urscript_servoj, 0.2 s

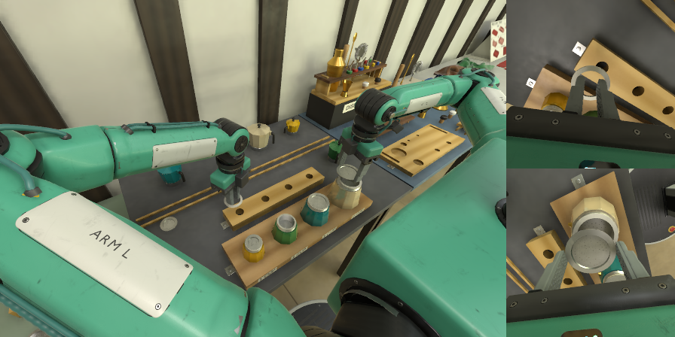R joints 95 58 -87 140 -84 92 6, 372 -212 151, 1 1 -100, -97 23 -1, 69. L joints 115 34 -118 117 103 -70 98, 493 131 120, 0 1 -100, 38 -92 -1, 18. Torso joints 583. Base. Camera 109 314 619, 62 -40 -68, -55 -84 0
servoj([1.6531, 1.0050, -1.5240, 2.4441, -1.4622, 1.6035, 0.1058]) # right
rq_move(94) # right
servoj([2.0051, 0.5938, -2.0672, 2.0410, 1.7914, -1.2161, 1.7123]) # left
rq_move(214) # left
set_torso([0.583])
set_base([0.000, 0.000, 0.0000])

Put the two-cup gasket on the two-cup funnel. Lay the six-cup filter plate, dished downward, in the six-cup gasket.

servoj([1.6314, 1.0395, -1.5400, 2.4751, -1.4894, 1.5932, 0.1005]) # right
rq_move(112) # right
servoj([2.0216, 0.5325, -2.0342, 2.1375, 1.7971, -1.1932, 1.7605]) # left
rq_move(208) # left
set_base([0.000, 0.000, 0.0002])
